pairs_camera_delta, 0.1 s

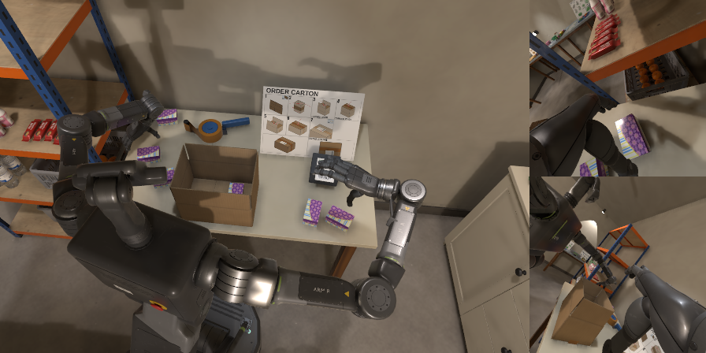R 197 36 1043, -66 19 73, -66 -62 -43, 96, tips 15 -36 106, 21 130 107, 4 131 108, -12 131 105, -30 124 85. L -517 -154 1487, 7 49 87, 96 -26 7, 96, tips 15 16 121, 21 -107 124, 4 -110 123, -13 -111 119, -28 -108 99. Base. Camera 2047, 0 -57 -82

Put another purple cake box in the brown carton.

R: position x=+0 y=+0 z=+0 rotation rx=+0.1 ry=+0.0 rz=+0.0 thumb thumb_x=+0 thumb_y=+0 thumb_z=+0 index index_x=+0 index_y=+1 index_z=+0 middle middle_x=+0 middle_y=+0 middle_z=+1 little little_x=+0 little_y=+1 little_z=-1 | L: position x=+1 y=+10 z=+14 rotation rx=+0.0 ry=+0.8 rz=+1.3 thumb thumb_x=+0 thumb_y=+2 thumb_z=-1 index index_x=+0 index_y=-6 index_z=-3 middle middle_x=+0 middle_y=-3 middle_z=-1 ring ring_x=+0 ring_y=-3 ring_z=-1 little little_x=+0 little_y=-2 little_z=-1 | base forward=+0 left=+0 turn_left=+0.0
